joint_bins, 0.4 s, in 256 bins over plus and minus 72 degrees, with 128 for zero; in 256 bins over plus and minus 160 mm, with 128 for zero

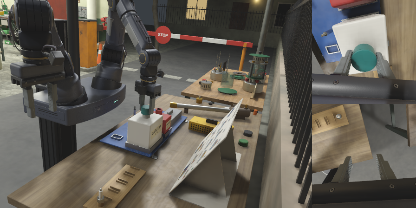R joints 38 11 -3 82 -15 73 -28, 351 -540 336, 0 0 -100, -17 -99 0, 48. L joints -61 53 -34 98 15 47 98, 403 -46 186, 0 0 -100, 96 -28 0, 45. Torso joints 580. Base. Camera 849 -965 592, -38 86 -35, 90 43 7

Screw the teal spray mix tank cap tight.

128 128 128 128 128 128 128 111 143 122 150 128 103 126 60 83 128 128 128 128
